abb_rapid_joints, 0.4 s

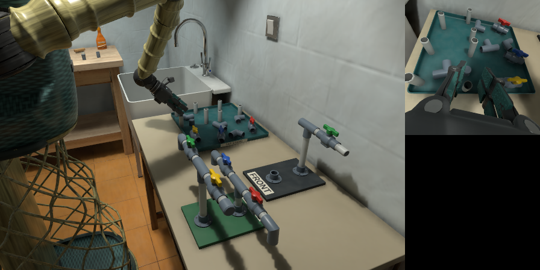R joints 108 -16 45 108 -121 -72 -31, 617 198 104, 69 -15 -71, -21 -98 0, 36. Torso joints 753. Base. Camera 278 -1031 653, 30 82 -48, 94 -35 -2
MoveAbsJ [107.7,-15.9,44.8,107.9,-121.4,-72.1,-31.5], vmax, fine, tool0;
g_MoveTo 35.8;
Set_torso [753.0];
Set_base [0.0,0.0,0.0];

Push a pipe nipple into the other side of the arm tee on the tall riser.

MoveAbsJ [99.3,-12.4,46.7,105.4,-127.7,-77.7,-34.4], vmax, fine, tool0;
Set_torso [752.1];
Set_base [0.1,0.0,0.0];
